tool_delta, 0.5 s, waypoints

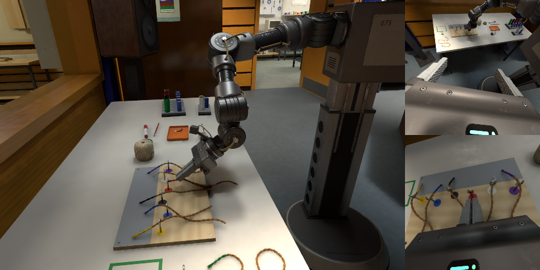R -80 445 666, -77 63 -13, -16 0 99, 3. L 711 35 509, -81 53 26, 34 7 94, 110. Camera 492, -1 42 91, 100 2 0

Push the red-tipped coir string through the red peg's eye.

R505501506500500500497 L500500500
